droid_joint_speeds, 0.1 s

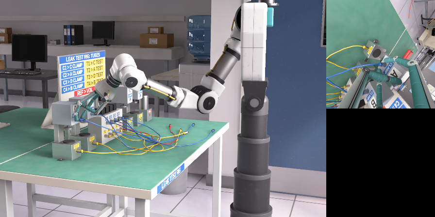R joints 27 -11 -41 87 -23 -87 49, 674 52 164, 66 -10 -74, 73 -12 67, 51, tips 0 53 154, 19 7 197, -20 7 198. Torso joints 467. Base. Camera -22 1854 562, 20 -96 -18, -98 -20 0

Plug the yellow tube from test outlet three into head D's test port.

[0.00, 0.00, 0.00, 0.00, 0.00, 0.00, 0.00, 0.72, 0.000, 0.000, 0.000, 0.000, 0.000, 0.000, 0.000, 0.000, 0.000, 0.000, 0.000, 0.000, 0.00]
